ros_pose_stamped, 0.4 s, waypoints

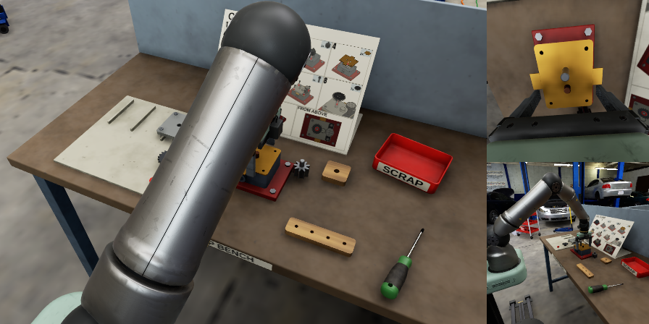R 600 51 72, 0 0 -100, 100 0 0, 110. Camera -47 -217 741, 64 31 -70, 43 -90 -1
pose: {position: {x: 0.6000, y: 0.0511, z: 0.0724}, orientation: {x: -0.707, y: -0.707, z: 0.000, w: 0.001}}
gripper: {position: 0.1098}

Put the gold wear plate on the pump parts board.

pose: {position: {x: 0.6000, y: 0.0511, z: 0.0744}, orientation: {x: -0.707, y: -0.707, z: 0.000, w: 0.001}}
gripper: {position: 0.0857}
